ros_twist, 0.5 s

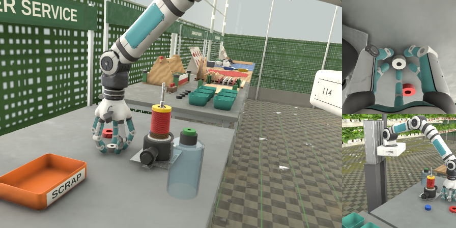R 610 -348 17, 0 0 -100, 53 -85 0, 52, tips 0 -34 146, 31 -11 146, 20 27 146, -21 28 146, -33 -10 146. Base. Camera 545 454 353, -13 -96 -27, -99 11 9

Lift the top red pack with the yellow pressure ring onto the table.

twist: {linear: {x: -0.004, y: 0.000, z: 0.144}, angular: {x: 0.00, y: 0.00, z: 0.04}}
gripper: {position: 0.069}
thumb: {thumb_x: 0.000, thumb_y: -0.025, thumb_z: 0.000}
index: {index_x: 0.024, index_y: -0.009, index_z: 0.002}
middle: {middle_x: 0.014, middle_y: 0.021, middle_z: 0.000}
ring: {ring_x: -0.014, ring_y: 0.018, ring_z: 0.001}
little: {little_x: -0.025, little_y: -0.007, little_z: 0.001}
cmd_vel: {linear: {x: 0.000, y: 0.000}, angular: {z: 0.000}}
